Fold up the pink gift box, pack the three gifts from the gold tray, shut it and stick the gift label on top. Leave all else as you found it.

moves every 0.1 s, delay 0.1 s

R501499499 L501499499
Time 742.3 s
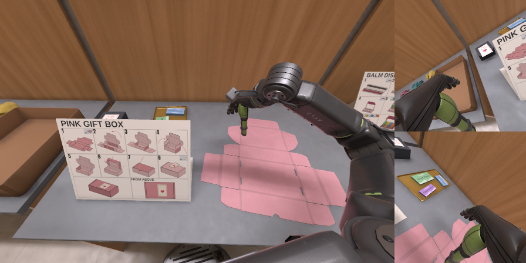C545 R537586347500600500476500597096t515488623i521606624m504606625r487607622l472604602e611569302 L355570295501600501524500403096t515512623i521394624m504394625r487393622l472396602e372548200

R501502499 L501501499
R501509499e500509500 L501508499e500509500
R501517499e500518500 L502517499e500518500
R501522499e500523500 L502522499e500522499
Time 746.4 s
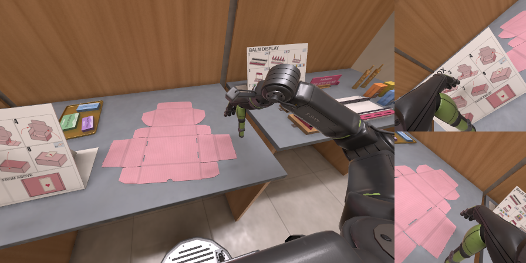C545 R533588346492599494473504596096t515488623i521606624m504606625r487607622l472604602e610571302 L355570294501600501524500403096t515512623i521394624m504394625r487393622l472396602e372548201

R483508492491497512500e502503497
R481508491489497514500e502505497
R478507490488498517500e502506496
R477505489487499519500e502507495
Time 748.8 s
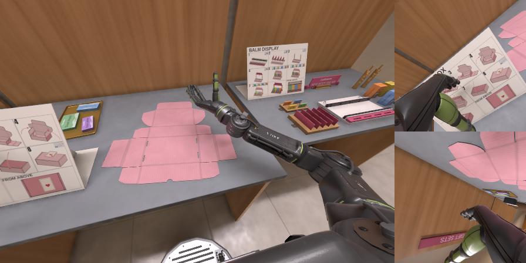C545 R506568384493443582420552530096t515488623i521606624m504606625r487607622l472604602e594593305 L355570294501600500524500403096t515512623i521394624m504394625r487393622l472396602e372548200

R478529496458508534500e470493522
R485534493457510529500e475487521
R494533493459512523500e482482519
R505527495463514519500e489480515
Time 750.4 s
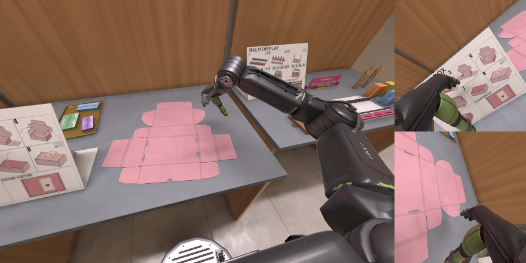C545 R522591372527596503441513580096t515488623i521606624m504606625r487607622l472604602e590559318 L355570294501600501524500403096t515512623i521394624m504394625r487393622l472396602e372548200

R508492491488519507500e501487500 Le500501501
R507492492489518506500e500487501
R507493493491516505500e500490501
R506492494493514504500e499492500
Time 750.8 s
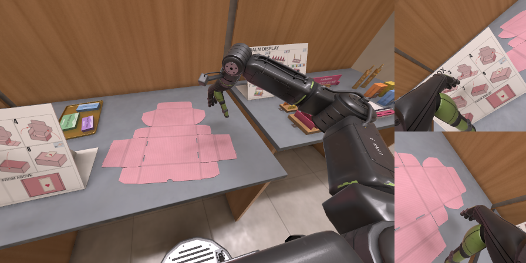C545 R524588368515597481463523590096t515488623i521606624m504606625r487607622l472604602e591554318 L355570294501600501524500403096t515512623i521394624m504394625r487393622l472396602e372548200

R505494494493512503500e501492499
R504495496494510502500e501493499
R504495497496507502500e500496500
R502496497498505501500e500498500
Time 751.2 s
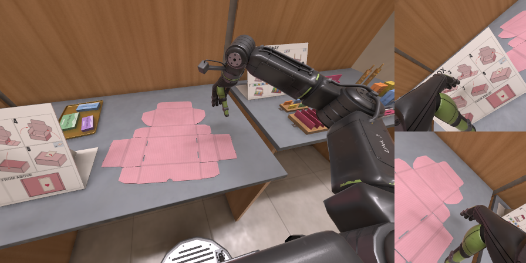C545 R525586366508595471476530592096t515488623i521606624m504606625r487607622l472604602e591551318 L355570294501600501524500403096t515512623i521394624m504394625r487393622l472396602e372548200

R502498498499503501500e500498500
hold
hold
R501498499500500500500
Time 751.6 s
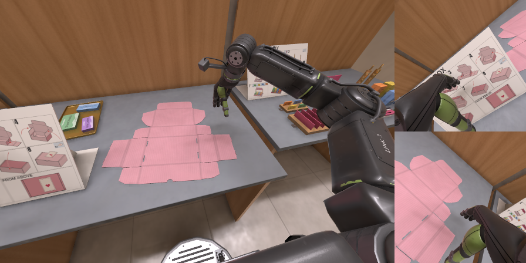C545 R526586365507595470479531593096t515488623i521606624m504606625r487607622l472604602e592551318 L355570294501600500524500403096t515512623i521394624m504394625r487393622l472396602e372548200

hold
Rt500503501i500497501m500496500r500497500l500498501 L502499499t500497501i500503501m500504500r500504500l500502501
R501504500t500512501i500488501m500488500r500488500l500491505 L514499498499501500500t500489501i500512501m500512500r500512500l500509505
R502510502m500488500r500488500 L530499496498501500500t500488501m500512500r500512500l500508504
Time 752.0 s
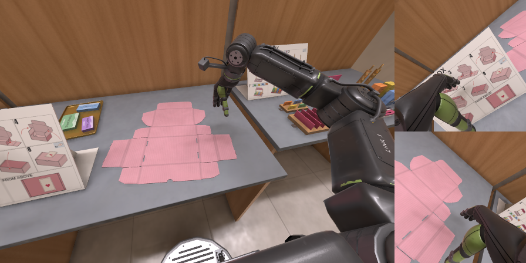C545 R525586365507595470479531593096t515489624i521604625m504604625r488605622l472603603e591551318 L355570294501600500524500403096t515511624i521396625m504396625r487396622l472397603e373548200

R502513503t500512500i500488500m500488500r500489500l501493503 L543499496496502501500t500488500i500512500m500512500r500512500l501507503
R502513503t500511500i500489500m500488500r500488500l501489503 L551500496496502501500t500489500i500511500m500512500r500512500l501511503
R501513503t500513500i500488500m500488500r500488500l500488502 L554502501496502500500t500488500i500512500m500512500r500512500l500513502
R500513503t500513500i500489500m500488500r500488500l499488501 L554503505496502500500t500487500i500511500m500512500r500512500l499511500
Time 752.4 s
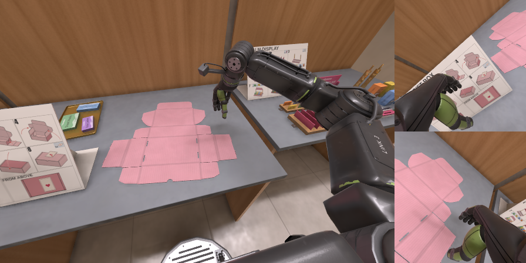C545 R525592367507595470479531593062t515508625i521585626m504585625r488586622l473586610e591554318 L377571293500600495521495402062t515493625i521415626m504415625r488414622l473415610e372548201

R500513503t500511500i500490500m500489500r500489500 L553505510497502500500t500489500i500510500m500511500r500511500l499507499
R501513502t500506500i500497500m500498500r500494500l500497499 L552506513497502500500t500495500i500503500m500501500r500506500
R501509501t500499500i500498500m500498500r500498500 L552507515497501500500t500501500i500503500m500502500r500502500l500502500
Rt500501500i500497500m500498500r500498500l500498500 L552506515497501500500t500500499i500502500m500501500r500501500e501519558
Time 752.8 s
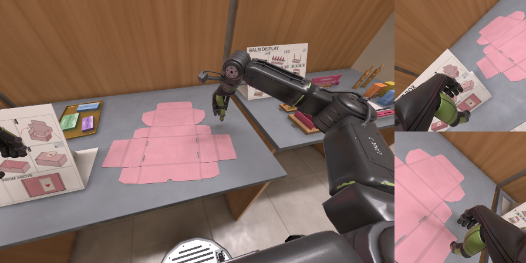C545 R525598368507595470479531593045t515517624i521577626m504578625r488577622l472579609e591556318 L399574299499600490519490402046t515484625i521423626m504422625r488424622l472422609e369558220

Rt501514498i500490499m500494499 L552506515497502500500t501487498i500509499m500506499
Rt500503500i500498500m500499500 L551507515497502500500t500498500i500502500m500501500e510509557
Rm500499500 L547510521497502500500t500489499i500506499m500504500e513500553
Rm500501500 L541512528496502500500t499504501i500497500m500500501e516495550
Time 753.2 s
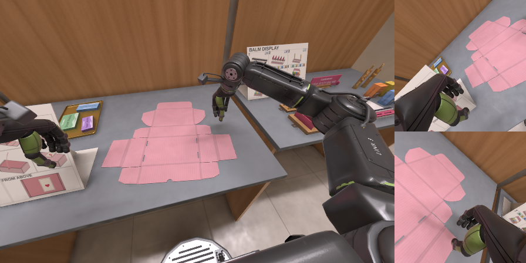C545 R525597368507595470479531593037t515522624i521573625m504574625r488575622l472577609e591556318 L421577306498599486516486402036t515478624i521429625m504426625r488425622l472423609e373561245

L527515538496502500500e518499544
L511517545496502500500m500499500e518505536
L498519548496502500500e516508528
L489519548496503501500e515506524
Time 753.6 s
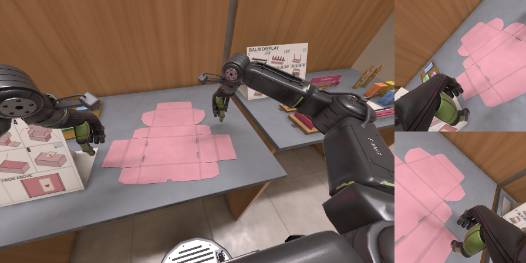C545 R525598368507595470479531593040t515519624i521574626m504575625r488575622l472577609e591556318 L428583322497598479514480403039t515480624i521426625m504426626r488425622l472423609e380562261

L485518547496503501500
L484518547497502500500
L484517547497502500500
L484518546497502501500
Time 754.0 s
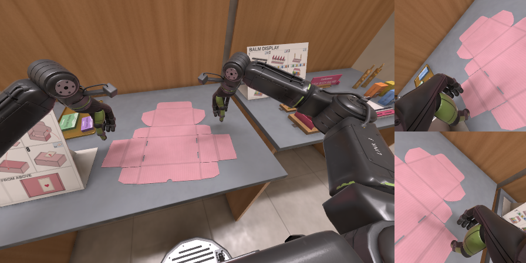C545 R525597368507595470479531593040t515519624i521574626m504575625r488575622l472577609e591556317 L422592345495596471510472405039t515481624i521426625m504426625r488425622l472423609e389563272

L486515538498502501500
L489512529499502500500
L493506516500501500500
hold
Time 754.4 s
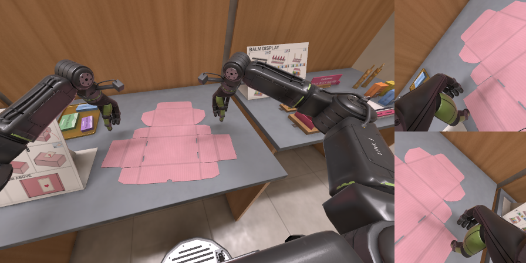C546 R525597367507595470479531593040t515519624i521574626m504575625r488575622l472577609e591556317 L418597358494595468508469405039t515481624i521426625m504426625r488425622l472423609e396563280

L498499499
hold
hold
hold
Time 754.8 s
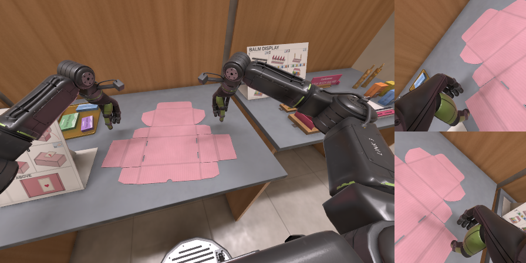C545 R525597367507595470479531593040t515519624i521574626m504575625r488575622l472577609e591556317 L417597358494595469508469405039t515481624i521426625m504426625r488425622l472423609e396563280

hold
R500498498 L499498499
hold
hold
hold
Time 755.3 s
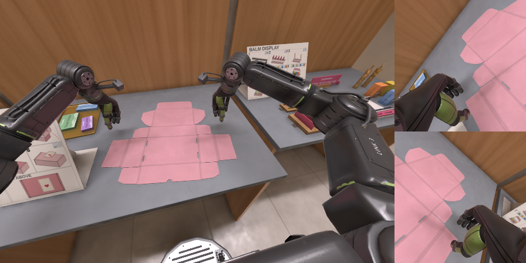C545 R525597367507595470479531593040t515519624i521574626m504575625r488575622l472577609e591556317 L417597359494595469508469405039t515481624i521426625m504426625r488425622l472423609e396563280

R501512500 L502511500
R503526501500501500500e501510499 L503524501
R504534502e502512498 L503531502
R504533502e502511498 L503531503
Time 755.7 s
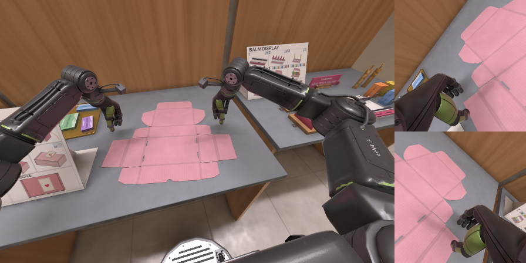C545 R526607368507595470480531593040t515519624i521574626m504575625r488575622l472577609e592560317 L418606359494595469508469405039t515481624i521426625m504426625r488425622l472423609e397567280

R503530501e501513498 L503527501
R502523500e501511498 L502519500500500500500
R501517499 L501513500
R501512499 L500511499
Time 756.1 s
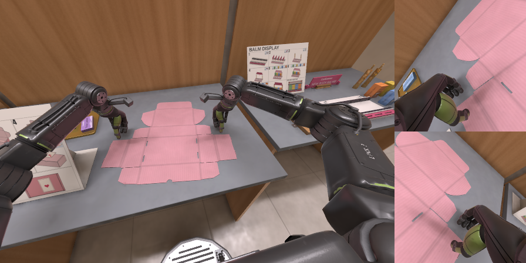C545 R527617368507595470479531593040t515519624i521574626m504575625r488575622l472577609e593564316 L419615360494595468508469405039t515481624i521426625m504426625r488425622l472423609e398571280

R500510499 L500509498
R500508499 L500508499
R500504499 L500504499
R500501499
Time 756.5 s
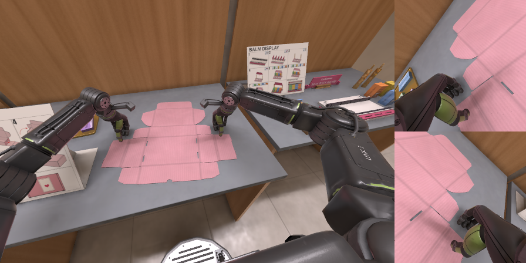C545 R527622368507595470480531593040t515519624i521574626m504575625r488575622l472577609e593565315 L419619360494595468508469405039t515481624i521426625m504426625r488425622l472423609e399573279

hold
L500499499
hold
R500500499 L500501499
R500502499 L500503499
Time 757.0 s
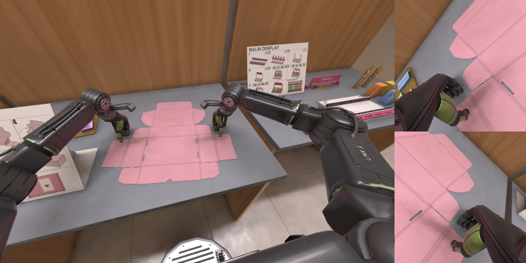C545 R527622369507595470480531593040t515519624i521574626m504575625r488575622l472577609e593566315 L419620360494595468508469405039t515481624i521426625m504426625r488425622l472423609e399573279

R500502499
hold
Li500499501
Ri500502500 Li500498501
R499501500 L500501497
